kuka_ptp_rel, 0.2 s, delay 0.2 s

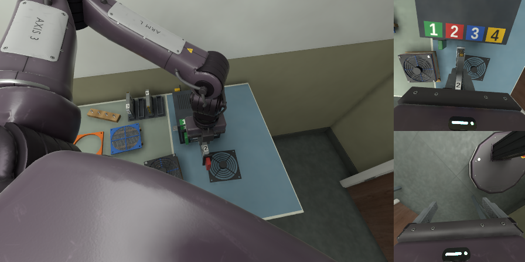R joints -56 -10 44 119 -58 -53 17, 65 -368 770, 0 0 -100, 0 100 0, 110. L joints 103 38 -122 120 -65 -3 27, 374 147 944, 0 0 -100, 62 -78 0, 14. Torso joints 808. Base. Head 29 60. Camera 112 32 1502, 44 24 -87, 48 -88 0

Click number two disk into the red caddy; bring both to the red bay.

L: PTP_REL {A1 -0.95, A2 0.19, A3 -0.64, A4 -0.46, A5 0.86, A6 -0.96, A7 -0.78}
L: GRIP(0.2)
